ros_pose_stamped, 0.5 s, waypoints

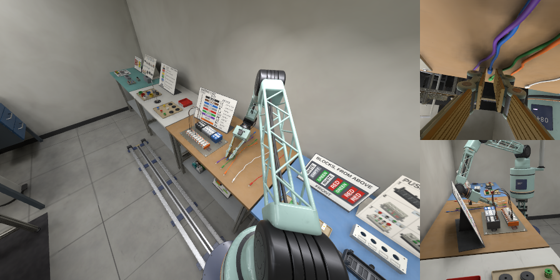R 652 -194 26, -48 72 -50, -83 -56 0, 17. Base. Head -20 44. Camera 57 182 861, 67 -25 -70, -34 -94 0
pose: {position: {x: 0.6524, y: -0.1940, z: 0.0262}, orientation: {x: -0.764, y: 0.407, z: 0.441, w: 0.236}}
gripper: {position: 0.0172}
base: {forward: 0.0000, left: 0.0000, turn_left: 0.000}
head: {pan: -0.351, tilt: 0.769}

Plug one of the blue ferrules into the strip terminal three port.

pose: {position: {x: 0.6518, y: -0.1926, z: 0.0322}, orientation: {x: -0.764, y: 0.407, z: 0.441, w: 0.236}}
gripper: {position: 0.0000}
